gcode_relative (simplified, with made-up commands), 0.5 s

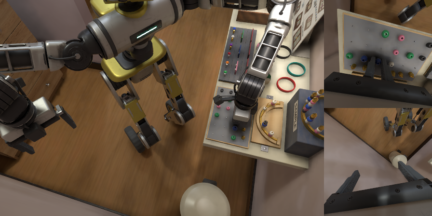R 252 -392 272, 0 0 -100, 0 100 0, 110. L 440 141 25, 0 0 -100, -63 78 0, 17. Base. Camera 627 -238 812, -43 20 -88, 56 82 -9

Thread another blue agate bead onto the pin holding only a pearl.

T2 G91 G1 X10.4 Y34.0 Z74.0 A0.0 B0.0 C0.0 S14.2
